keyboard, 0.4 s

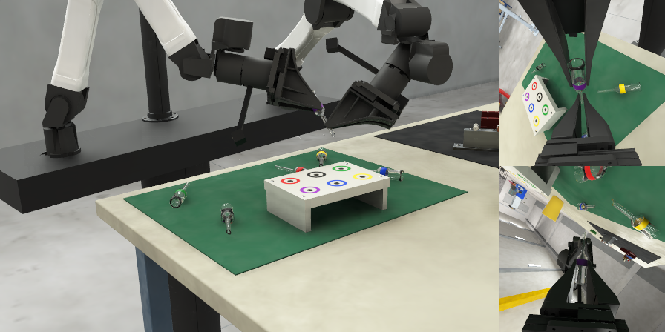R 111 238 1103, 96 18 -21, 10 46 88, 19. L 137 265 1085, -63 72 -29, 11 45 88, 6. Camera 359, -1 30 95, 100 5 0

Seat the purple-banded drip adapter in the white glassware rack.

R> x4 L> f2 z26
